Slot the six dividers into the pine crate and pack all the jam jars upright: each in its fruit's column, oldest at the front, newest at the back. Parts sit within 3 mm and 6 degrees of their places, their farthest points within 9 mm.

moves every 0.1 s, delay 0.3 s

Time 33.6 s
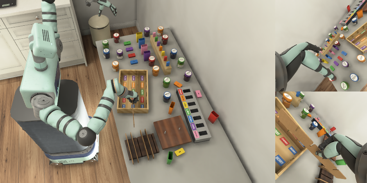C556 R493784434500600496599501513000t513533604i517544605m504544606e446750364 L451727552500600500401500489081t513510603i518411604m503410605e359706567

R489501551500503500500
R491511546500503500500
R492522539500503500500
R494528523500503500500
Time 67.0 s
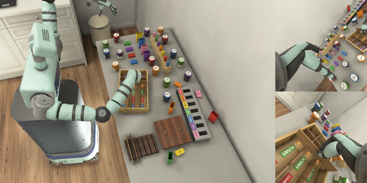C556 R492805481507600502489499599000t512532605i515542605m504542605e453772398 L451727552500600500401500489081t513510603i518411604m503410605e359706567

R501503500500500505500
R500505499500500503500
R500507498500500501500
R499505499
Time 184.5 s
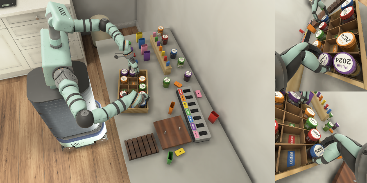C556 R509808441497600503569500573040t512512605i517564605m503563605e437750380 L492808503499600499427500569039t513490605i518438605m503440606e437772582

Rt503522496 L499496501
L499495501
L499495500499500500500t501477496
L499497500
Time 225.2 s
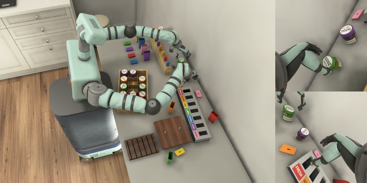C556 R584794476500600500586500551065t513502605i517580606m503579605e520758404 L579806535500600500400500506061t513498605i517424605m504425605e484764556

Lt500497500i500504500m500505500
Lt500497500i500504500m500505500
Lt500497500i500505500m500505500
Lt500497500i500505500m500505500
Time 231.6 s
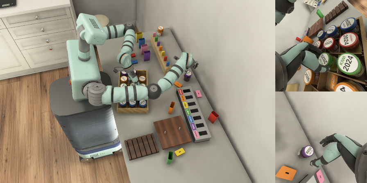C556 R588794499500600500577500564064t512502605i518578606m503577605e521759429 L494807472500600500428500569039t513490605i517437605m504439605e482766562

hold
Lt500484498i500511498m500506498
Lt500494500i500504500m500502500
Lt500501500i500499500m500499500
Lt500501500i500498500m500498500
Lt500501500i500498500m500498500
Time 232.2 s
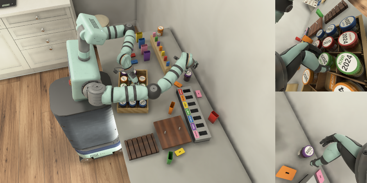C556 R588794499500600500577500564064t512502605i518578606m503577605e521759429 L494808472500600500428500569039t513490605i518437605m504439605e482767562

Lt500501500i500497500m500497500
Lt500505500i500493500m500493500
Lt500510500i500489500m500486500
Lt500512500i500486500m500484500
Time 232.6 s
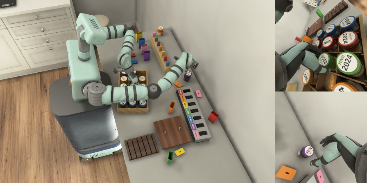C556 R588794499500600500577500564064t512502605i518578606m503577605e521759429 L494808472500600500428500569044t513493605i518435606m503437606e482767562

Lt500507500
Lt500501499
hold
hold
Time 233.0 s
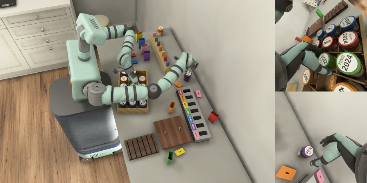C556 R588794499500600500577500564064t512502605i518578606m503577605e521759429 L494808472500600500428500569071t512504605i518420606m503421606e482767562

hold
L499498500
L499491500
L499482501
L501471504500498500500e500480503
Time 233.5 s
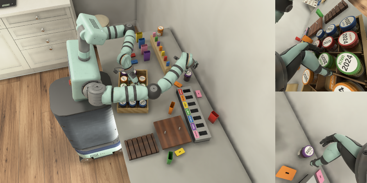C556 R588794499500600500577500564064t512502605i518578606m503577605e521759429 L494808472500600500428500569071t513502604i518419606m503419606e482767562

R498499500 L504463509501496500500e498474507
R499503504500499500500 L512465521501495500500
R500508508 L520474534500494500500
R501510510500499500500 L525486543499493500500
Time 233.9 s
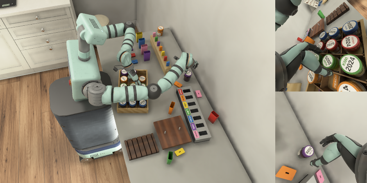C556 R588794499500600500577500564064t512502605i518578606m503577605e521759429 L495799473500600500426500568071t513502604i518419606m503419606e482758564

R501509509500498499500 L526495547500492500500
R499505505 L526498547501492499500
L525498546501493499500
L524499547500493500500
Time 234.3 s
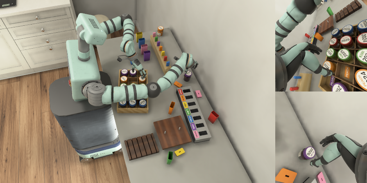C556 R589798502500600500575500566064t512502605i518578606m503577605e520761434 L504790489500600500420500560071t513502604i518419606m503419606e473754578

R498498499 L523499547500493500500
L523499548501493500500
L522499549501492500500
L521499549500492499500
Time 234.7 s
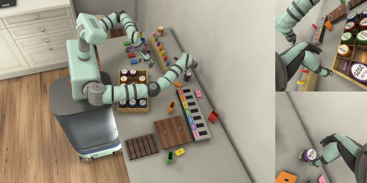C556 R589799503500600500575500566064t512501605i518578606m503577605e520761434 L515790510500600499414500551071t513502604i518419606m503419606e462756590

L520498548500493499500e484507512
L519498549501493500500
L519498550501492500500
L518498550501492499500
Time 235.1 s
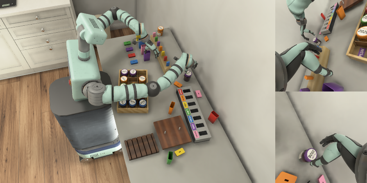C556 R589799503500600500575500566064t512502605i518578606m503577605e520761434 L525790532500600499409500541071t513502604i518419606m503419606e453758597

L516498549501493499500
L515499550501493500500
L514498551500492500500
L513498551500492499500
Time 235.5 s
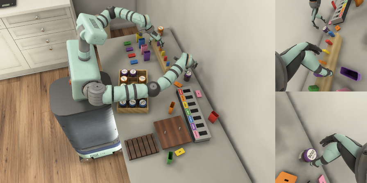C556 R589799503500600500575500566064t512502605i518578606m503577605e521761434 L533790555500600500405500531071t513502604i518419606m503419606e447758600

L513499550501493499500
L512498550501493500500
L511498551501492500500
L510498551501492499500
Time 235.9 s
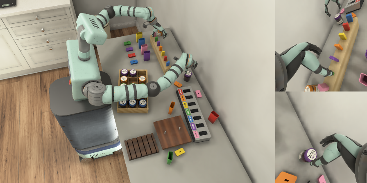C556 R589799503500600500575500566064t512502605i518578606m503577605e521761434 L539790579500600499402500520071t513502604i518419606m503419606e446759601

L508499551501493499500
L507503550501493500500
L507509545501493500500
L505517529501494500500
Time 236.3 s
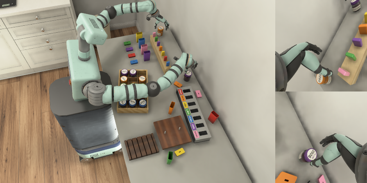C556 R589799503500600500575500566064t512502605i518578606m503577605e521761434 L543790602500600499400500509071t513502604i518419606m503419606e449759600

L502521513502495500500
L500514504
L499503499501499499500
hold
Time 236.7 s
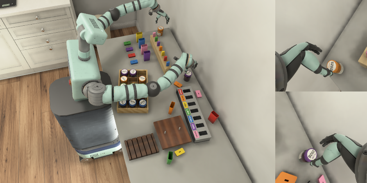C556 R589799503500600500575500566064t512502605i518578606m503577605e521761434 L546796619500600499400500499071t513502604i518419606m503419606e454762596

hold
L499498498
hold
L499498497
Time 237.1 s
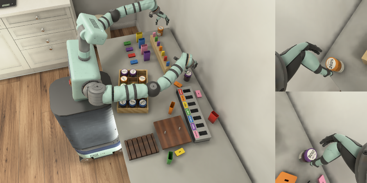C556 R589799503500600500575500566064t512502605i518578606m503577605e521761434 L546798620500600500400500498071t513502604i518419606m503419606e454763597

R498499497 L499497496
hold
hold
hold
R499504499t500502500i500499500m500497500 L497504500t500495501i500501500m500502500
